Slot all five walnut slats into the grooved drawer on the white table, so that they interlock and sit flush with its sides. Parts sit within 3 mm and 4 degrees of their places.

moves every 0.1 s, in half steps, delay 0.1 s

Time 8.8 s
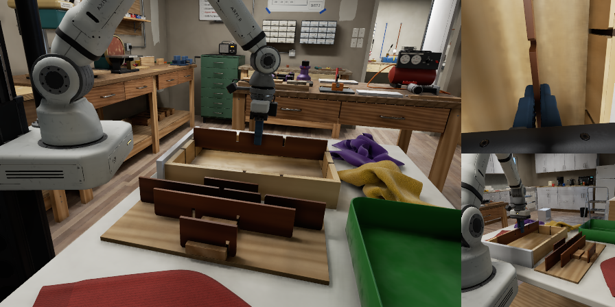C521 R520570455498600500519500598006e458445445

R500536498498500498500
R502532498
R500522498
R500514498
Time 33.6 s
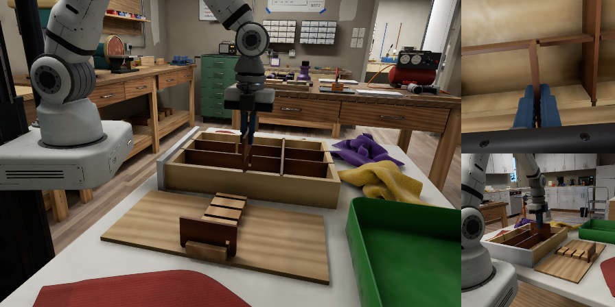C521 R510557422499600500598501479005e444435430

R508510501500498500500
R512518503500494500500
R510524501
R504524498
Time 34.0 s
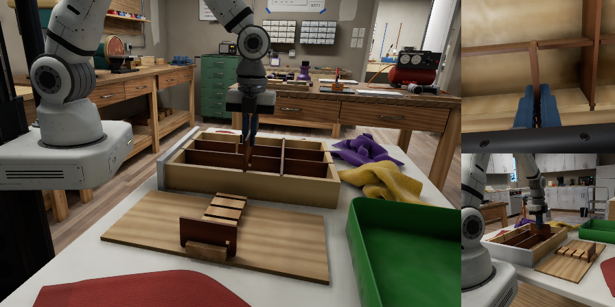C521 R512559422499600500598501482005e447437430

R502522498
R502522498
R502526498
R500532498
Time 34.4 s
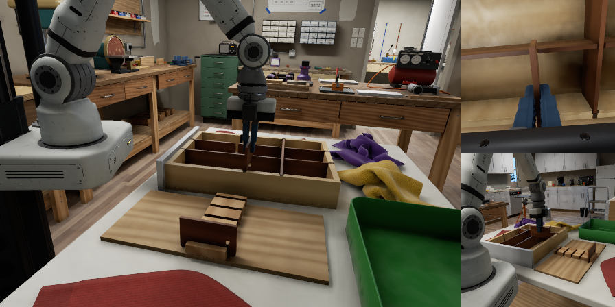C521 R512564422499600500598501481005e449438429

R502536498
R502536498
R502536498
R502534496
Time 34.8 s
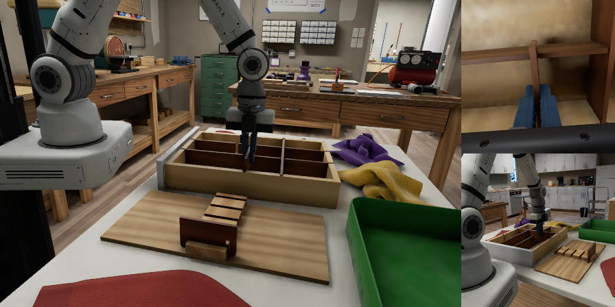C521 R512571423499600500598501481005e454441429

R500532498
R500528498
R500520498
R502514498
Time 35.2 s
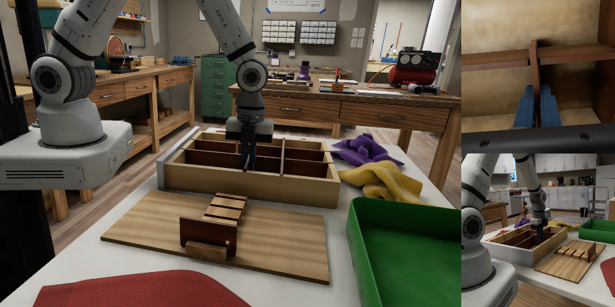C521 R511576422499600500598501481005e457444428

R502508498
hold
hold
R502506498500500500521
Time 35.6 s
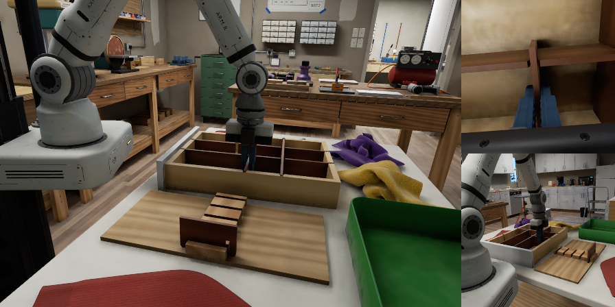C521 R511577422499600500598501481005e458444428

hold
hold
hold
hold
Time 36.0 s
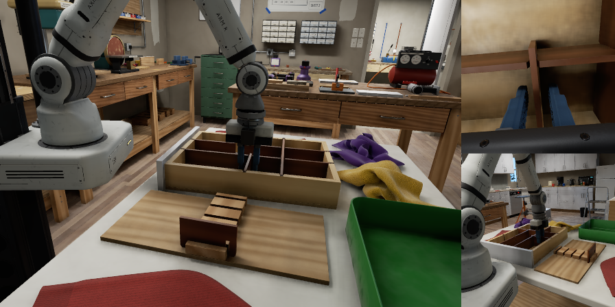C521 R512577423500600500598500481026e458444428

hold
R500494496
R500482496
R501456494500502500500
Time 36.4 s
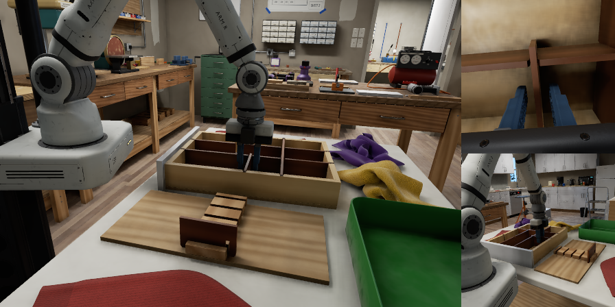C521 R511575422500600500598500481026e456443428

R499428488500508500500
R490424465500524500500
R480448429502546502500
R474476398502568502500
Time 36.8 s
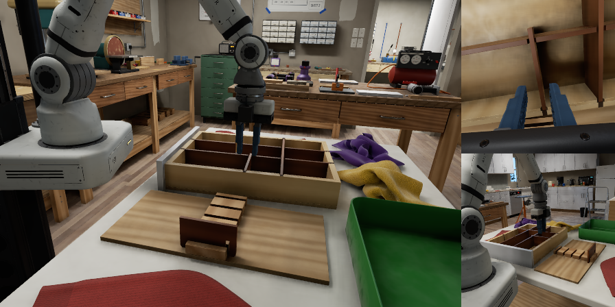C521 R509561415499600500593501464026e446437426

R468494379500582500500
R463502373500586500500
R462506368500588500500
R464510369500590502500
